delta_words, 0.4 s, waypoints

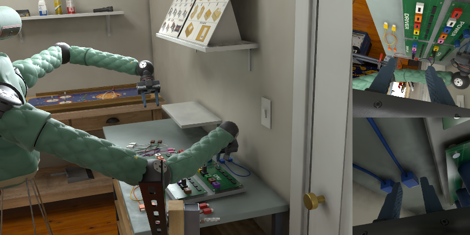R 179 720 1765, -9 82 57, -99 0 -15, 31. L -145 470 1884, 14 71 -69, 98 0 20, 50. Base. Camera 745, -1 28 96, 100 5 0

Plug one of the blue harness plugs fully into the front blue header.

R down 8 tipaway 0 L right 0 B500500500
